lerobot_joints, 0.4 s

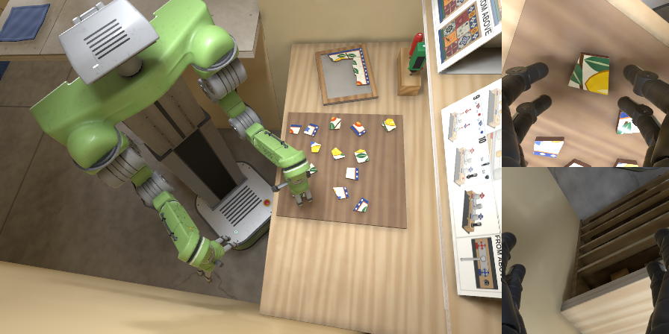R joints 0 -47 93 71 112 157 11, 393 -201 971, 0 0 -100, -19 98 0, 126, tips 18 -74 147, 18 74 147, -18 74 147, -18 -74 147. L joints -4 -35 71 83 105 165 88, 399 176 936, 0 0 -100, -94 35 0, 70, tips 19 43 146, 18 -43 147, -18 -43 147, -18 43 146. Torso joints 742. Base. Camera 690 -50 2050, -40 13 -91, 66 73 -18
{"right_j1.pos": 0.5, "right_j2.pos": -47.4, "right_j3.pos": 92.7, "right_j4.pos": 70.8, "right_j5.pos": 111.9, "right_j6.pos": 157.1, "right_j7.pos": 10.6, "right_grip.pos": 100, "right_thumb_x.pos": 18.4, "right_thumb_y.pos": -73.8, "right_thumb_z.pos": 146.7, "right_index_x.pos": 18.4, "right_index_y.pos": 73.7, "right_index_z.pos": 146.7, "right_middle_x.pos": -18.4, "right_middle_y.pos": 73.7, "right_middle_z.pos": 146.7, "right_ring_x.pos": -18.4, "right_ring_y.pos": -73.6, "right_ring_z.pos": 146.7, "left_j1.pos": -4.1, "left_j2.pos": -34.7, "left_j3.pos": 70.5, "left_j4.pos": 82.6, "left_j5.pos": 104.6, "left_j6.pos": 165.0, "left_j7.pos": 88.4, "left_grip.pos": 56, "left_thumb_x.pos": 18.6, "left_thumb_y.pos": 43.0, "left_thumb_z.pos": 146.5, "left_index_x.pos": 18.4, "left_index_y.pos": -43.0, "left_index_z.pos": 146.6, "left_middle_x.pos": -18.4, "left_middle_y.pos": -43.5, "left_middle_z.pos": 146.6, "left_ring_x.pos": -18.4, "left_ring_y.pos": 43.2, "left_ring_z.pos": 146.3, "t1.pos": 742.1, "forward.pos": 0.0, "left.pos": 0.0, "turn_left.pos": 0.0}

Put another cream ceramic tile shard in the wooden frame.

{"right_j1.pos": 0.5, "right_j2.pos": -47.4, "right_j3.pos": 92.7, "right_j4.pos": 70.8, "right_j5.pos": 111.9, "right_j6.pos": 157.1, "right_j7.pos": 10.6, "right_grip.pos": 100, "right_thumb_x.pos": 18.4, "right_thumb_y.pos": -73.8, "right_thumb_z.pos": 146.7, "right_index_x.pos": 18.4, "right_index_y.pos": 73.6, "right_index_z.pos": 146.7, "right_middle_x.pos": -18.4, "right_middle_y.pos": 73.6, "right_middle_z.pos": 146.7, "right_ring_x.pos": -18.4, "right_ring_y.pos": -73.6, "right_ring_z.pos": 146.7, "left_j1.pos": -3.9, "left_j2.pos": -35.0, "left_j3.pos": 70.5, "left_j4.pos": 82.9, "left_j5.pos": 104.7, "left_j6.pos": 164.9, "left_j7.pos": 88.4, "left_grip.pos": 56, "left_thumb_x.pos": 18.6, "left_thumb_y.pos": 42.9, "left_thumb_z.pos": 146.4, "left_index_x.pos": 18.4, "left_index_y.pos": -42.9, "left_index_z.pos": 146.6, "left_middle_x.pos": -18.4, "left_middle_y.pos": -44.3, "left_middle_z.pos": 146.5, "left_ring_x.pos": -18.4, "left_ring_y.pos": 43.5, "left_ring_z.pos": 146.3, "t1.pos": 742.1, "forward.pos": 0.0, "left.pos": 0.0, "turn_left.pos": 0.0}
